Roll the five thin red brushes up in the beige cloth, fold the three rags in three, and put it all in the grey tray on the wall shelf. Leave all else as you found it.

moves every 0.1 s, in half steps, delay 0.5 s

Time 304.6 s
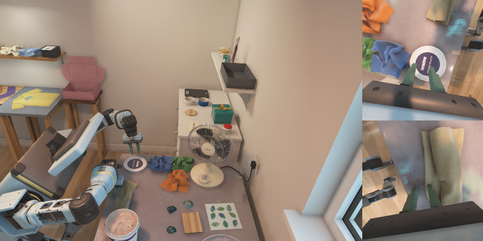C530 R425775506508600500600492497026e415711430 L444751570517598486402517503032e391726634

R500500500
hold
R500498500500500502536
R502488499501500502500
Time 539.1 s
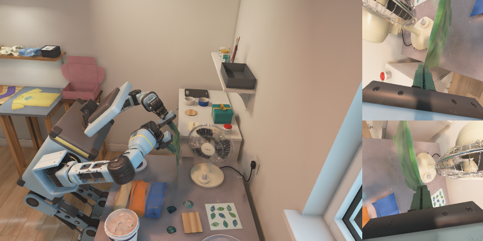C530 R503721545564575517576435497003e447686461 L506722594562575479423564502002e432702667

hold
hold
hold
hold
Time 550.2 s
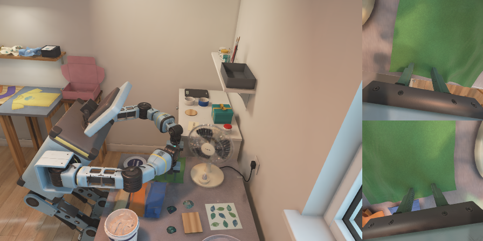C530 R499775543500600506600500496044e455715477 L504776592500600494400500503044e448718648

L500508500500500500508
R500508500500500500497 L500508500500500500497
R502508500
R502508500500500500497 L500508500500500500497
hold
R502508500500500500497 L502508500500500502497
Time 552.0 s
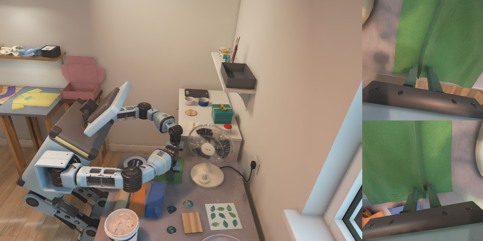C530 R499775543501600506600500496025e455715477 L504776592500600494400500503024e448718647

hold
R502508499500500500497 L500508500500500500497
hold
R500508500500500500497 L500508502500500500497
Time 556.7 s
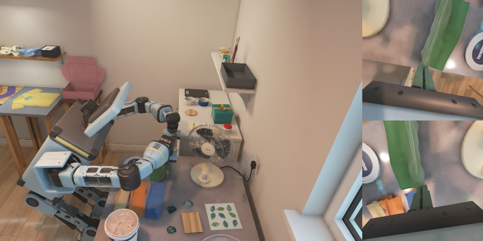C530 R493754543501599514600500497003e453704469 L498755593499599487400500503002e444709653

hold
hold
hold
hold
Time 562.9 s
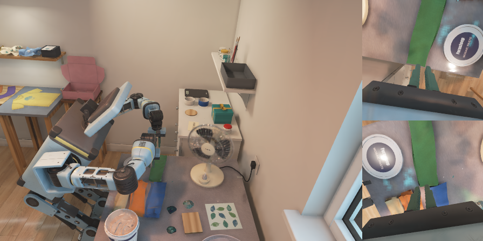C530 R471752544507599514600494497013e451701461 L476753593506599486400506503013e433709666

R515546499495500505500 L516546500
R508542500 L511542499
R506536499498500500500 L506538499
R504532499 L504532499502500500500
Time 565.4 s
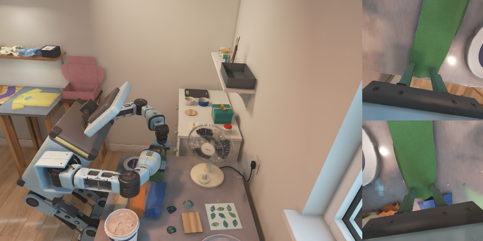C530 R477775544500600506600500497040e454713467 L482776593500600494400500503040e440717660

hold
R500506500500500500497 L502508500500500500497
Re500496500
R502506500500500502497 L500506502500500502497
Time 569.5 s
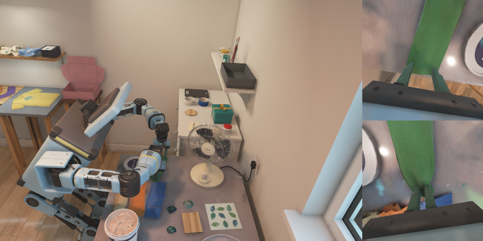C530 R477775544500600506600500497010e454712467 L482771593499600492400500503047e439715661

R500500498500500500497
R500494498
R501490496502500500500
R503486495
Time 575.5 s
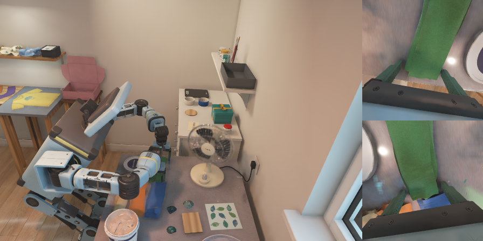C530 R477776541500600505600500496089e453713465 L482777590500600495400500503099e441717658

R502502500500500500497 L502504500500500502497
hold
R500502500500500500497 L500504500500500500497
hold
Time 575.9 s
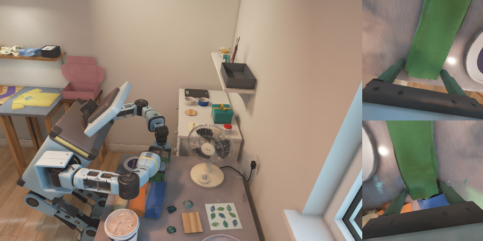C530 R477776541500600505600500496083e453713465 L482777590500600495400500503094e441717658

R500502500500500500497 L500504500500500502497
hold
R502502500500500500497 L498504500500500500497
hold
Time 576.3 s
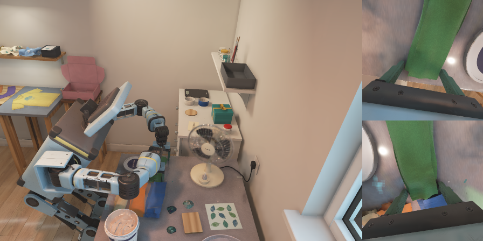C530 R477776541500600505600500496077e453713465 L482777590500600495400500503088e441717657

R500502500500500500497 L498504501500500502497
hold
R500502500500500500497 L500504500500500500497
hold
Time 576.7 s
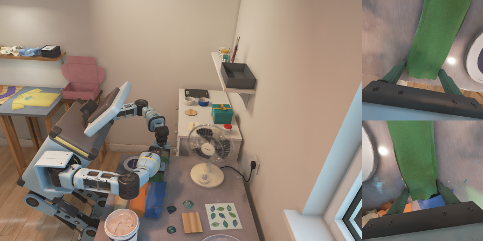C530 R477776541500600505600500496071e453713465 L482777590500600495400500503081e441717657

R500502500500500500497 L498504500500500502497
hold
R502502500500500500497 L498504500498500500497
hold
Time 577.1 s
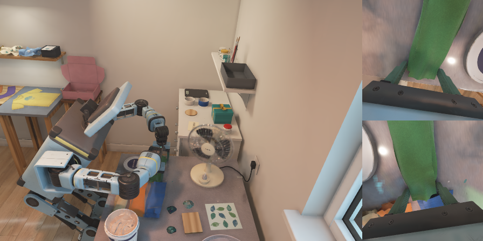C530 R477776541500600505600500496065e453713465 L482777590500600495400500503076e441717657

R500502500500500500497 L500504500500500502497
hold
R500502500502500500497 L500504500500500500497
Re500492500
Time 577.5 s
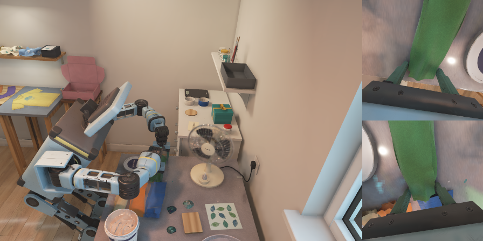C530 R477776541500600505600500496060e453713465 L482777590500600495400500503070e441717658

R500502500500500500497 L500504500500500500497
hold
R502502500500500500497 L500504500500500500497
hold
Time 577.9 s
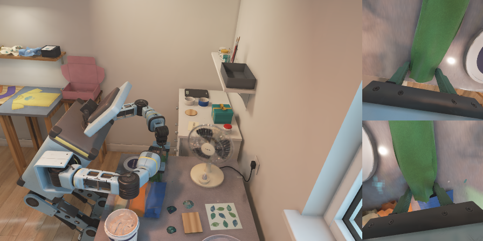C530 R477776541500600505600500496053e453713465 L482777590500600495400500503063e441717658

R502502500500500500497 L500504500500500500497
hold
R500502500500500500497 L502504500500500502497
hold
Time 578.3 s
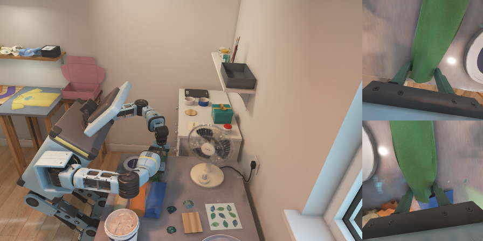C530 R477776541500600505600500496048e453712465 L482777590500600495400500503058e441717658

R500502500500500500497 L500504500500500500497
hold
L500504500500500500497
hold
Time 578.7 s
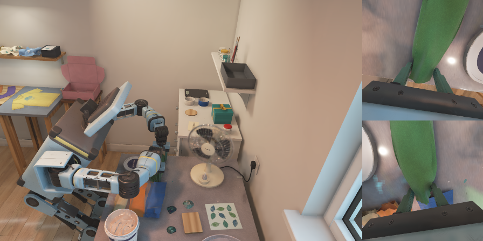C530 R477776541500600505600500496041e453712465 L482777590500600495400500503052e441717657

L500504500500500502497
hold
hold
hold
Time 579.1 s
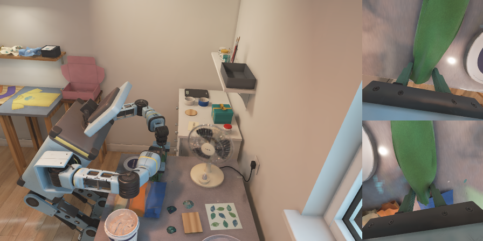C530 R477776541500600505600500496038e453712465 L482777590500600495400500503047e441717657

hold
R500502500500500500497 L498504500498500500497
L498504500498500500496
R500502500500500500497 L498504500500500502497
hold
R502502500500500500497 L500504500500500500497
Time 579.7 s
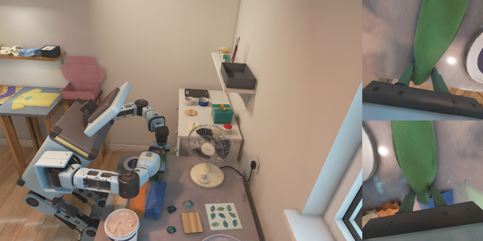C530 R477776541500600505600500496038e453712465 L482777590500600495400500503044e441717657

hold
R502502500500500500497 L500504500500500500497
hold
R502502500500500500497 L502504500500500500497
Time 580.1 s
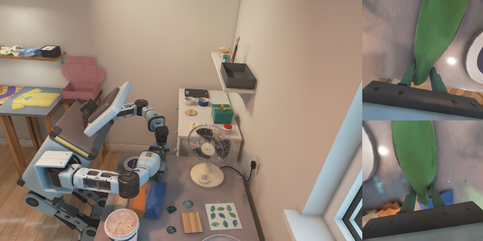C530 R477776541500600505600500496033e453712465 L482777590500600494400500503037e441717658

hold
R500502500500500500497 L500504500500500500497
hold
R500502500502500500497 L500504500500500502497
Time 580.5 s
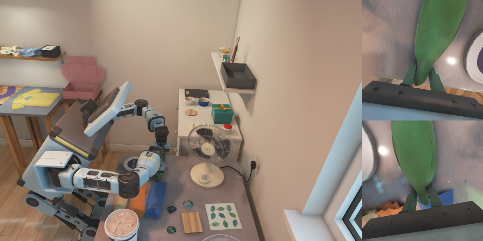C530 R477776541500600505600500496027e453712465 L482777590500600495400500503032e441717658

hold
R500502500500500500497 L500504500500500500497
hold
R500502500500500500497 L500504500500500500497
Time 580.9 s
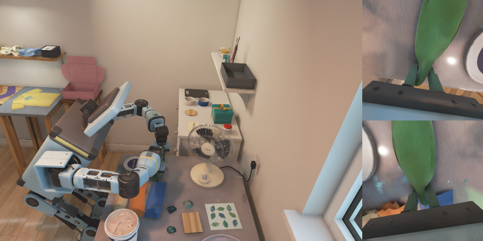C530 R477776541500600505600500496022e453712466 L482777590500600495400500503026e441717658

hold
R502502500500500500497 L500504500500500502497
hold
R502502500500500500497 L500504500498500500497
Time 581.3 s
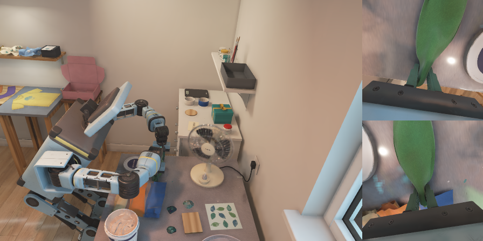C530 R477776541500600505600500496016e453712465 L482777590500600495400500503020e441717657

hold
hold
hold
hold
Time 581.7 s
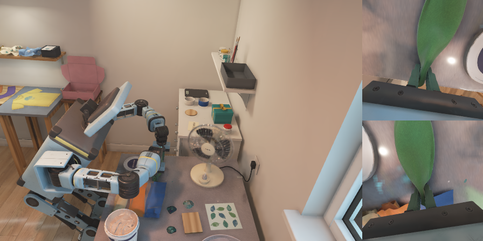C530 R477776541500600505600500496012e453712465 L482777590500600495400500503016e441717657

hold
R500494500 L500496500
R502486500 L500486500
R502468499 L502468499
R503456495502500500500 L503456497498500500500
R506450493504500501500 L505450495
R505454495 L505454495498500501500
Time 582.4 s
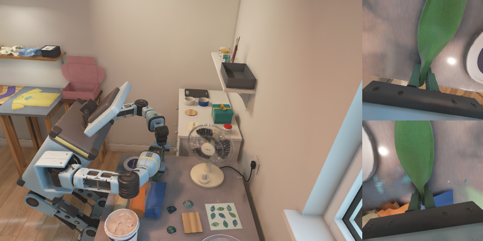C530 R477776541500600505600500496010e453712465 L482777590500600494400500503014e441717658

R503472497502500500500 L503472497
hold
L500500500
hold
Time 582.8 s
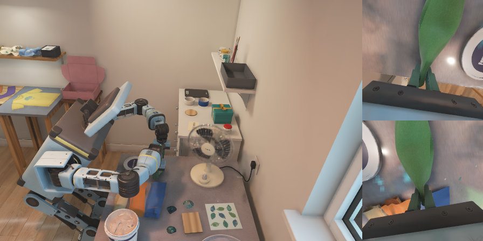C530 R477769540500600506600500496010e453708464 L482770590500600493400500503014e441714658

hold
hold
R503498470 L501498469e515492479
R505496439 L503496439498500500500e529492460
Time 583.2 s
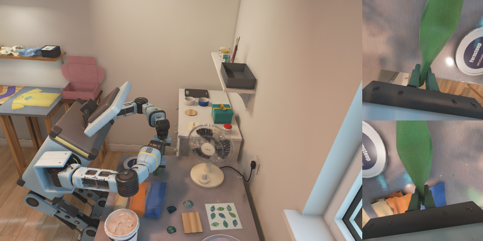C530 R478764540500600508600500496010e452707463 L483765589499600492400500503014e442713657

R505496423 L503494422e533492448
R502496426 L504496425
R502496426502500500500 L502498424
R503498420 L503500422
R503502412500500500500 L501500414
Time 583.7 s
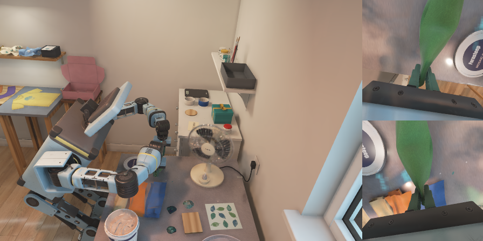C530 R478763534500600508600500496010e451707457 L483764583499600492400500503014e445712653

R500504407 L500504407
R499506405e455504431 L499506403
R499508403e452504435 L497506403
R500510407e454504443 L498508409
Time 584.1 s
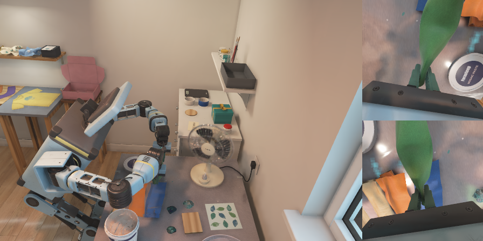C530 R479763517500600509600500496010e445707443 L484764566499600492400500503014e452711640

R499510419 L499510419
R498514440 L499516438
R498518456498500501500 L498518456
R498522473 L500522475
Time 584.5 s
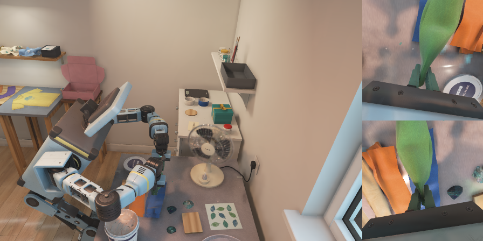C530 R479764497500600509600500497010e436708428 L484765546499600492400499503014e457712622

R500522482498500500500 L500524484500500500500e500504482
R499524485498500500500 L499524485502500499500
R499522485498500500500 L499520485
R498514491 L498514491
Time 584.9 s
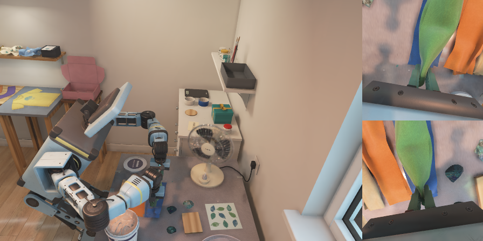C530 R479767483500600508600500497010e429710420 L484768532499600492400500503014e459714609

hold
hold
hold
R502490500500500500540 L502490500500500500540
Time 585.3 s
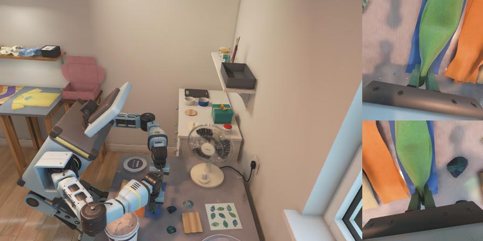C530 R479772479500600507600500497010e427712419 L484773529500600493400500503014e459715605

R502480500500500500540 L502480500500500500540
R500466500500500500540 L499466504500500500540
R499456498500500500540 L494456507500500502540
R497448497504500499540 L489446510496500501530
R495442497508500500500e486476490 L484442515492500500500
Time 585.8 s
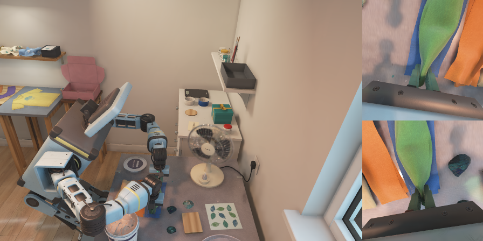C530 R479772479500600507600500497010e427712418 L484773528500600493400500503015e459715604

R495440495508500500500 L481442520492500500500
R496446493508500500500 L481446520492500500500
R497468495 L486468513
hold
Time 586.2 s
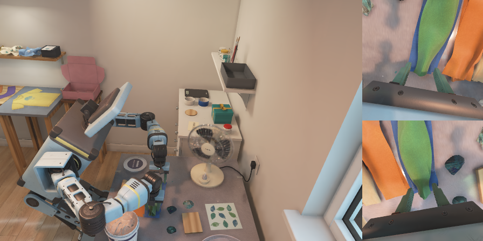C530 R479764479500600507600500497062e426709418 L483765529499600492400500503072e459711607

R500500500
hold
R499504504502500500497 L501502496498500501497
R503520519510500500500 L506520477489500501500
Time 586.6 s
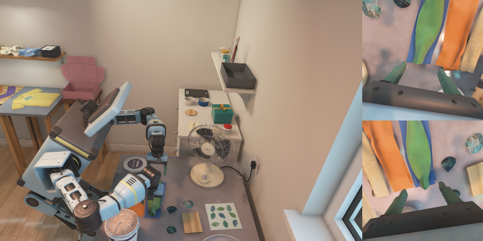C530 R477753478501599514600500497080e423705416 L479753533500599486400500503080e458706614

R506538534521500499497 L513538456479500501500
R509546539525500498500 L515546448475500500497
R505542536525500500497 L512542451475500500500
R503538528518500500500 L508538461482500500497
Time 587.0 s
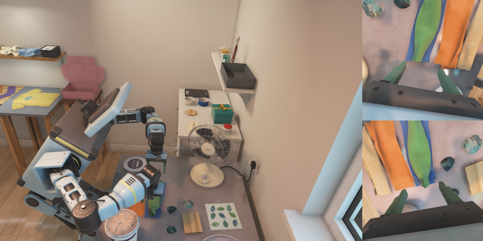C530 R477752478500599514600500497079e423706416 L479753533500599486400500503080e458706614

R503536519511500499497 L505536470490500500500
R503534513 L503532480494500501497
R500530510504500499497e500506500 L501530486
R498526508 L502526492498500500497
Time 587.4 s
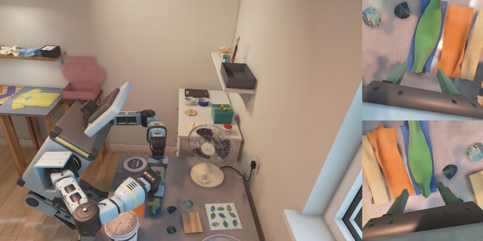C530 R479760485501596528600500497071e423712415 L482761524499596472400500503074e459715612

R499522504500500500497 L499524494
R500522502 L500522498500500500497
R500520500500500500497 L500520500
R500514498 L500514500500500500497
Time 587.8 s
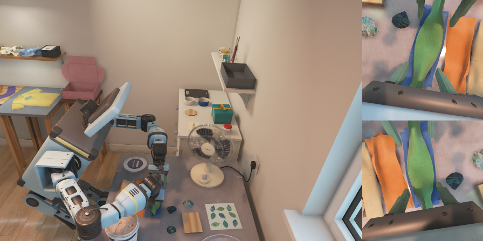C530 R479767489501594535600500497065e424715416 L483768519499594465400500503068e458721610

R500504498500500500497
L500500500500500500497
R500498500500500500497
R500500500 L500498500500500500497
